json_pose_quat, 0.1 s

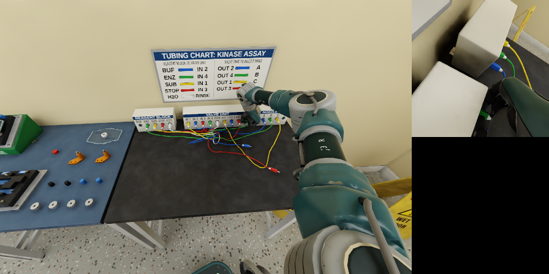R 618 -494 39, 22 23 -95, -39 -87 -30, 0, tips 16 36 105, 18 57 109, 7 45 63, -10 43 56, -22 42 51. Base. Head -24 46. Camera 126 -37 600, 63 -28 -72, -40 -91 0
{"arm": {"position": [0.618, -0.494, 0.039], "rotation": [0.139, -0.963, 0.215, -0.083], "gripper": 0.000, "thumb": [0.016, 0.036, 0.105], "index": [0.018, 0.057, 0.109], "middle": [0.007, 0.045, 0.063], "ring": [-0.010, 0.043, 0.056], "little": [-0.022, 0.042, 0.051]}, "base": [0.000, 0.000, 0.000], "head": [-0.416, 0.803]}

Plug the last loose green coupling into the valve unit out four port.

{"arm": {"position": [0.628, -0.496, 0.040], "rotation": [0.138, -0.959, 0.232, -0.085], "thumb": [0.020, 0.056, 0.093], "index": [0.023, 0.036, 0.093]}, "base": [0.000, 0.000, -0.001]}
